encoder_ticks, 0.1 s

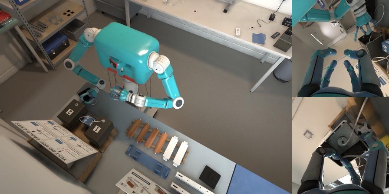R joints 36 35 -97 109 -59 -99 19, 406 -164 114, 100 -3 4, 3 100 -2, 4, tips 0 -8 111, 67 0 120, 0 9 111, -81 0 119. L joints 4 36 -26 137 88 -43 -33, 289 52 284, 15 -99 -7, -19 4 -98, 29, tips 0 21 123, 22 0 123, 0 -21 123, -22 0 123. Torso joints 469. Base. Camera 773 596 1337, -46 -26 -85, -51 86 2
2457,2447,944,3285,1380,927,2261,4,0,-8,111,67,0,120,0,9,111,-81,0,119,2098,2460,1756,3606,3050,1560,1678,29,0,21,123,22,0,123,0,-21,123,-22,0,123,469,0,0,2048

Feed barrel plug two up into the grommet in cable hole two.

2449,2448,939,3291,1369,920,2258,0,0,-5,108,66,0,121,-1,4,108,-81,0,119,2099,2460,1756,3607,3050,1559,1680,30,0,21,123,22,0,123,0,-22,123,-23,0,123,469,0,0,2048
